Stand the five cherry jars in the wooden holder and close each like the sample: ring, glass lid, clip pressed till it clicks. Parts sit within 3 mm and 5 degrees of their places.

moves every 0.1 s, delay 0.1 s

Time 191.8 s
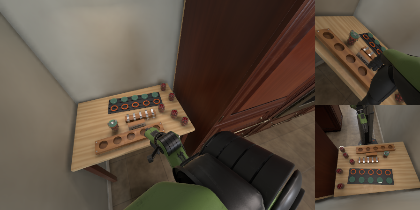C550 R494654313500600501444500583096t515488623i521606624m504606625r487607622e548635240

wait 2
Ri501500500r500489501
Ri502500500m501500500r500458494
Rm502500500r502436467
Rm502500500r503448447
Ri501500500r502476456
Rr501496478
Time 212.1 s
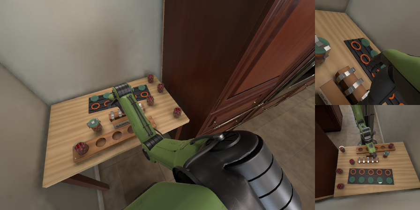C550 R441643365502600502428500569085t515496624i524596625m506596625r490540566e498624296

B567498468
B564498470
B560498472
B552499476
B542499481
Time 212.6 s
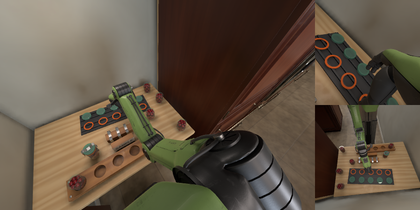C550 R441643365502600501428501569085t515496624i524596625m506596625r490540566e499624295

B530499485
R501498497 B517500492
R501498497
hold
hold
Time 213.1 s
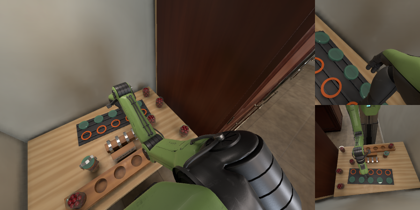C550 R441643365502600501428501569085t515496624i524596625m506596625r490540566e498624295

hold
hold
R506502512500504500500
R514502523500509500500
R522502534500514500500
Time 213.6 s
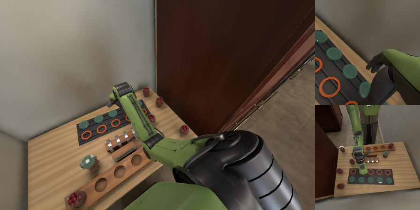C550 R444643369502600501432501573085t515496624i524596625m506596625r490540566e500623298

R527503542500517501500
R529504547500518501500
R529504547500517501500
R529504546500516500500
R530504545500515500500
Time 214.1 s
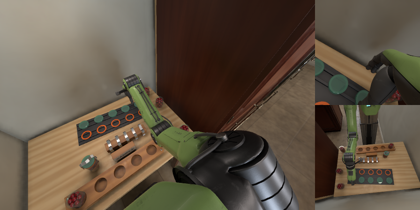C550 R458645392501600500457501590085t515496624i524596625m506596625r490540566e508617312

R529503546500514501500
R529504546501514501500
R530504546501512501500
R529504544501510500500
R524502535500507500500
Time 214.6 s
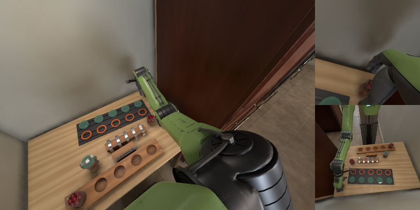C550 R472648415500600500479500598085t515496624i524596625m506596625r490540566e512604326

R517501524500505500500
R509501512
R503500504
hold
hold
R504504500500501500500t500504500i500496500m500496500
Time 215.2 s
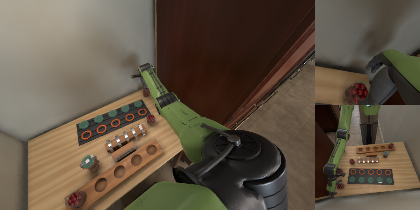C550 R477648422500600500483500599085t515496624i524596625m506596625r490540566e512598331

R507509500t500505500i500495500m500495500
R505515500m500495500
R502518499t500501500i500499500m500499500
R499518500t500506500i500497500m500497500
R500518500500499500500t500502500i500498500m500499500
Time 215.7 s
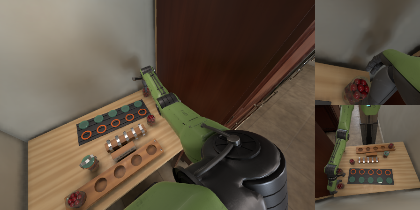C550 R479654422500600500484500599075t515501624i524592625m506592625r490540566e512598331

R500513500t500508501i500496501m500496500
R500508499501499500500t500502500i500497500
R499503500t500510500i500489500m500489500
Rm500488500
R500500500t500504500i500495500m500498500
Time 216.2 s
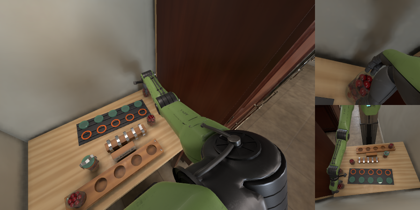C550 R479659422500600500482500598058t515510625i524583626m506583625r490540566e511597331

Rt500504499m500499499
Rt501513498i500497499m500496498r500500497
Rt501520497i499492499m500491498
Rr500500497
Rt501521496i499488498m500487498r500500497
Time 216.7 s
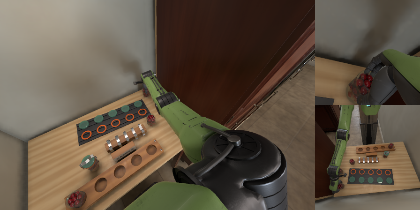C550 R479660422500600500482500598050t515515624i524580625m506580625r490540563e511597331

R500498500i499487498
R500489500500501500500r500500497
R499477500r500501497
R497464496500501500500
R493459490
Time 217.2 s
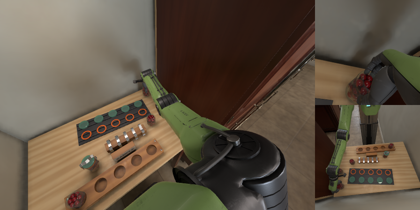C550 R479654422500600500483500599049t515515624i524578625m506579625r490541559e513600330

R486468479500497500500t502522496i499489499r500501498
R479483470500494500500
R479494471499494500500
R484496479499495500500r500501499
R492498490500497500500
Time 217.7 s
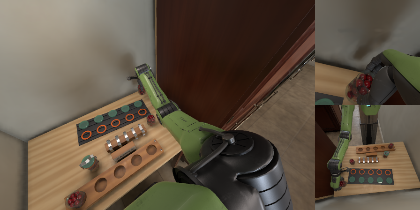C550 R471643411500600500477500597049t515515624i524578625m506579625r490542556e512608323

R496499496t501521497i499490499m500490498
hold
Rt501520497
Rt501519497
Rt501517498i499491499m500491498
hold
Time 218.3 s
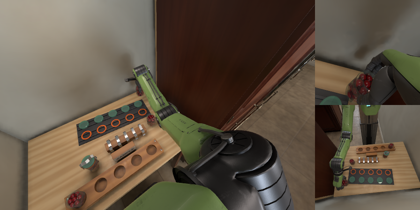C550 R469643409500600500475500597049t515514624i524578626m506579625r490543556e512609322

Rt501516498i499492499
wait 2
B497500503
B489500511
B477500523
R500497497 B465499537
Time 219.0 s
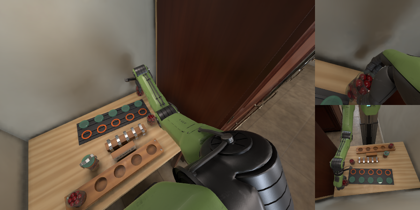C550 R470644408500600500475500597049t515514625i524579626m506579625r490543556e512609320

B454498549
R499496496 B445497558
B438496563
B433496568
R501498499500500500500 B431495569
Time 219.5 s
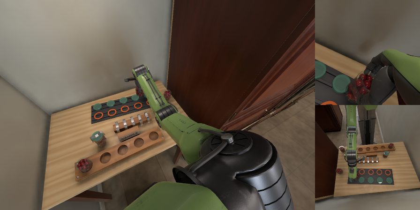C550 R469643409500600500475500597049t515514625i524579626m506579625r490543556e512609319

B432495568
B435495565
B440496558
B447497551
B456498542
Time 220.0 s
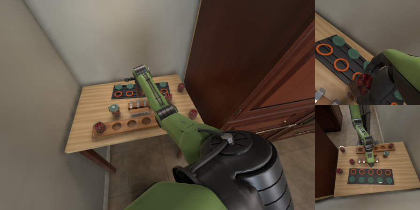C550 R469643409500600500475500597049t515514625i524579626m506579625r490543556e512609321

R500500501 B467498532
B479499521
R499501502 B491499508
R500501502
hold
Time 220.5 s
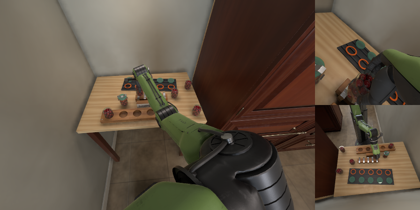C550 R469643409500600500475500597049t515514625i524579626m506579625r490543556e512609323

hold
R500498499
hold
hold
hold
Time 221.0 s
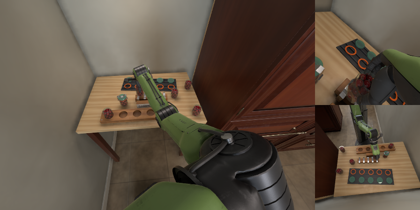C550 R469643409500600500475500597049t515514625i524579626m506579625r490543556e512609323

R499486498 B500500500
R496472494500499500500
R488463484500496500500
R480466472500493500500
R473477463500489500500
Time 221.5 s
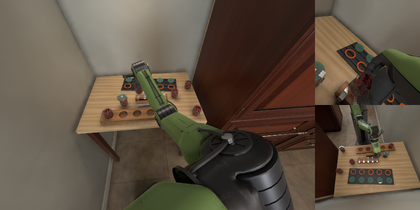C550 R466632404500600500472500596049t515514625i524579626m506579625r490543556e509609322

R469490457500486500500
R468500454499484500500
R467504454499483500500
R468511456500483500500
R470519458500484500500
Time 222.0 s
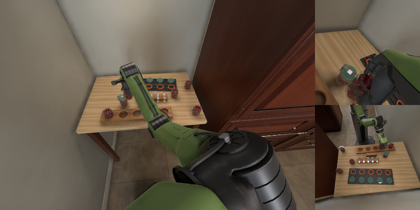C550 R451630383500600500448500585049t515514625i524579626m506579625r490543556e501617309

R476532467499487500500
R483541476499491500500
R491539487
R496528494
R498514498
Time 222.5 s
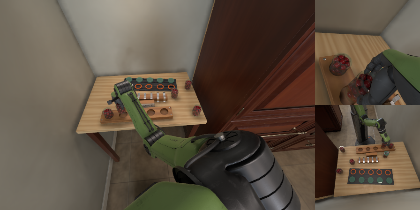C550 R442647370500600500434500575049t515514625i524579626m506579625r490543556e500623298

hold
hold
R500498500
hold
hold
hold
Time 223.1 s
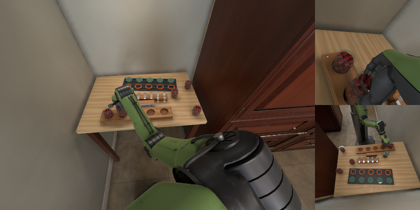C550 R442650370500600499434500576049t515514625i524579626m506579625r490543556e500623297

R501498501
hold
hold
hold
R501502499
R502505498
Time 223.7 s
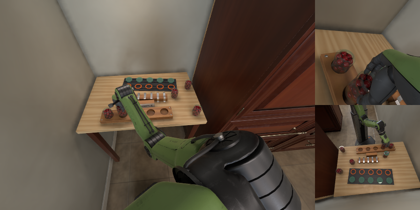C550 R442650370500600500435500576049t515514625i524579626m506579625r490543556e501623298

R502506498
R501506499
R500507500
R500509500
R500510500
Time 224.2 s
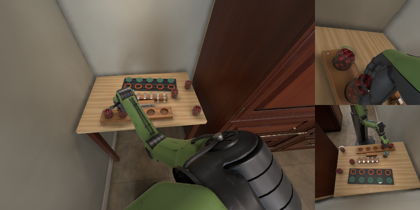C550 R442654370500600500435501576049t515514625i524579626m506579625r490543556e501624297

R500510499
R500508499
R500505500
hold
hold
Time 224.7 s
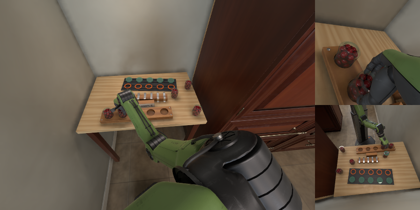C550 R442658370500600500435500576049t515514625i524578626m506579625r490543556e502625296

R500501500t501513498i499494499m500493498
Rt500504500i500498500m500498500
Rt500499500i500501500m500501500
R500501500500500500500t500498500i500503500m500503500
Rt500498500i500504500m500504500
Rt500497500i500505500m500505500
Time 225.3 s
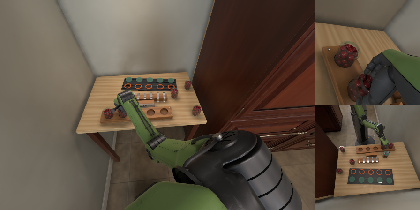C550 R442658370500600500435500576055t515511625i524581626m506581625r490543556e502625296

Rt500496500i500505500m500505500r500498504
Rr500497506
Rr500498508
hold
R500497500t500496500i500505500m500504500r500500504
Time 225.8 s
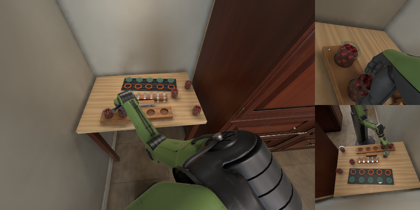C550 R442658370500600500435500576063t515507625i524586626m506586625r490540564e502625296

R500486500t500489500i500511500m500511500
R502472501t500490500
R512464506500504500500
R525465513500510500500
R539477520500515500500
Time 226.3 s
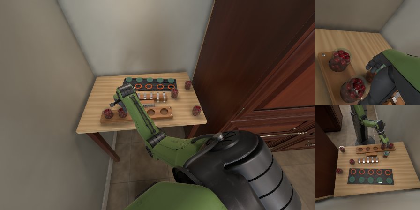C550 R447645373500600500440500580085t515497625i524596626m506597625r490540566e504624300

R547489525500518500500
R550498527500520500500
R549501526500520500500
R549501526500520500500
R550501526500520499500
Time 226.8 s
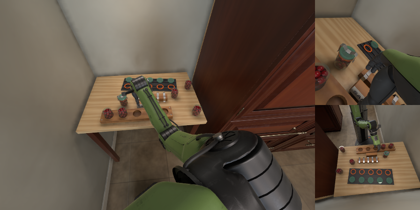C550 R472642385500600500470500595085t515497625i524596626m506597625r490540566e519624307

R550501526500520499500
R549501526500520500500
R549501525500520500500
R549501525500520499500
R550501526500520499500
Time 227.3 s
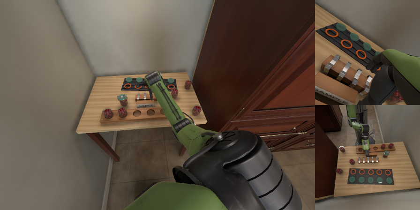C550 R497643398500600500506500600085t515497625i524596626m506597625r490540566e533620315

R551501526500520500500
R552501526501520500500
R552501526501519500500
R552502527500518499500
R550505525500516499500
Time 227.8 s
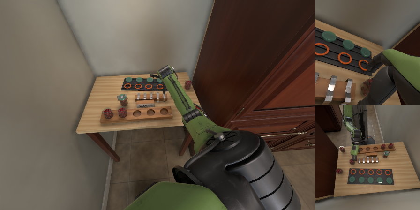C550 R523644412500600500540501592085t515497625i524596626m506597625r490540566e543611323

R539508519500511500500
R526511512501506500500
R513507505
R505502500500501500500
R500500499500500500500
